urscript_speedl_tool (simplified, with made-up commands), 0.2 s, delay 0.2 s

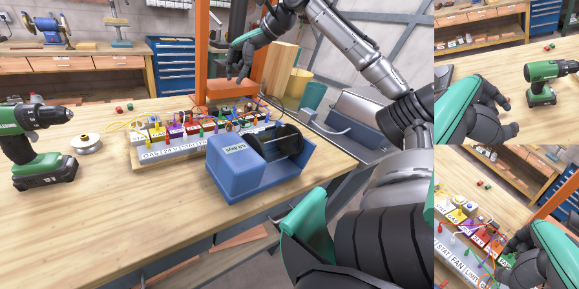R 63 151 521, -15 98 -13, -65 0 76, 11, tips 15 28 124, 15 65 125, 7 44 74, -10 40 66, -22 39 59. L -511 127 117, 40 88 26, 55 -1 -84, 10, tips 15 -28 125, 15 -65 126, 7 -43 74, -10 -40 66, -22 -39 59. Base. Head -39 33. Camera 413, 5 61 79, 100 -8 0

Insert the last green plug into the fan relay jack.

halt
